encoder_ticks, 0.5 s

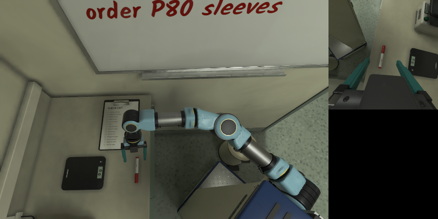R joints 1 70 76 50 -40 86 -95, 748 233 169, -25 37 -90, 62 77 14, 80. Torso joints 707. Camera 534 226 1067, 29 -27 -92, -72 -69 -2
2054,2842,2908,2619,1596,3031,963,80,707

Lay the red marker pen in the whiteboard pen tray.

2052,2936,2918,2581,1615,3004,962,80,707
